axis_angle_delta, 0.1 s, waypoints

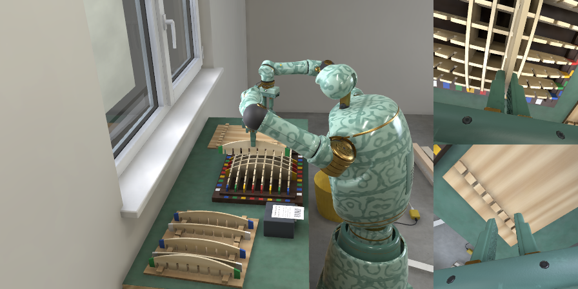R 589 -347 181, 0 0 -100, 98 -18 0, 25. L 513 49 183, -1 1 -100, -26 97 1, 5. Base. Camera -97 1543 1001, 42 -79 -45, -90 -44 -6

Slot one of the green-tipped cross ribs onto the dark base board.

right position: 0.0 0.0 0.0; rotation: 0.76 0.61 0.21 0.1
left position: 0.0 -5.5 -0.1; rotation: 0.07 -0.09 -0.99 2.8; gripper: 0.0
base: 0.0 0.0 0.0
